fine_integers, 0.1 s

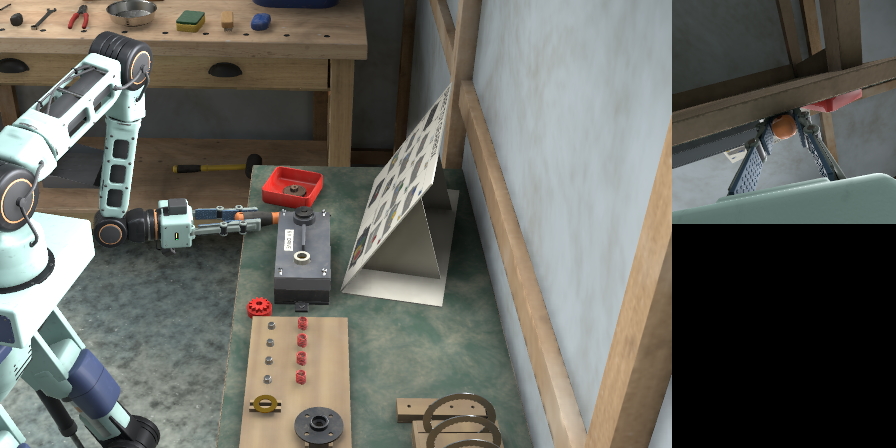R 314 423 17, 90 43 -6, -43 90 -1, 32. Base. Camera 799 -1054 1051, -16 81 -56, 98 22 3
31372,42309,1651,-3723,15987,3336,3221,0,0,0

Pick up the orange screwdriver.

31373,42309,2001,-3721,15988,3336,2258,-8,15,5
